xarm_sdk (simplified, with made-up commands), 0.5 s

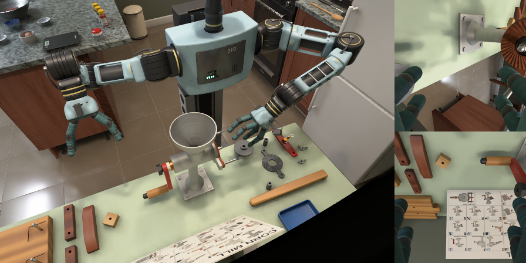R 300 -489 292, 50 0 -87, 0 100 0, 112, tips 19 -66 131, 19 66 131, -19 66 131, -19 -66 131. L 350 -30 138, -4 -74 -67, -2 -67 74, 84, tips 19 50 131, 19 -50 131, -19 -50 131, -19 50 131. Base. Camera 828 -358 832, -62 21 -76, 38 92 -5
right.set_servo_cartesian([299.6, -488.8, 292.5, -179.9, 30.0, -179.8])
right.set_gripper_position(850)
right.move_thumb(18.6, -65.9, 131.1)
right.move_index(18.6, 65.8, 131.2)
right.move_middle(-18.6, 65.8, 131.2)
right.move_ring(-18.6, -65.8, 131.2)
left.set_servo_cartesian([350.5, -29.8, 138.4, 132.0, 0.9, -2.3])
left.set_gripper_position(638)
left.move_thumb(19.1, 50.2, 131.3)
left.move_index(18.6, -49.9, 131.2)
left.move_middle(-18.6, -50.0, 131.3)
left.move_ring(-18.6, 49.9, 131.4)
base.move(0.0, 0.0, 0.0)

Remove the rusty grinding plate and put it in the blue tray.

right.set_servo_cartesian([299.9, -489.1, 292.3, -179.8, 29.9, -179.8])
right.move_thumb(18.6, -65.8, 131.2)
right.move_index(18.6, 65.7, 131.2)
right.move_middle(-18.6, 65.7, 131.2)
right.move_ring(-18.6, -65.7, 131.2)
left.set_servo_cartesian([384.8, -89.0, 167.4, 90.6, 0.1, -0.7])
left.set_gripper_position(639)
left.move_thumb(19.0, 50.2, 131.2)
left.move_index(18.6, -50.0, 131.3)
left.move_middle(-18.6, -49.4, 131.3)
left.move_ring(-18.6, 50.3, 131.3)
base.move(-0.1, 0.0, 0.0)
